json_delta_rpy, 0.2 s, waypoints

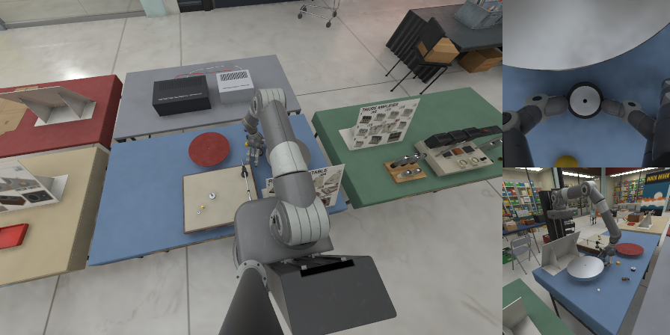R 620 -22 14, -19 -20 -96, -80 60 3, 43, tips 0 -36 158, 30 109 169, 0 30 160, -30 113 166. Base. Head -10 63. Camera 2 146 1028, 45 -8 -89, -17 -98 0

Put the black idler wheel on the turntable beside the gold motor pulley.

{"arm": {"position": {"x": 0.1, "y": 0.0, "z": 15.9}, "rotation": {"roll": -0.1, "pitch": -0.1, "yaw": 0.0}, "grip": 0.18, "thumb": {"thumb_x": 0.0, "thumb_y": 4.1, "thumb_z": -2.0}, "index": {"index_x": 0.0, "index_y": -0.9, "index_z": 0.2}, "middle": {"middle_x": 0.0, "middle_y": -7.4, "middle_z": -2.6}, "ring": {"ring_x": 0.0, "ring_y": -8.0, "ring_z": 5.0}}}
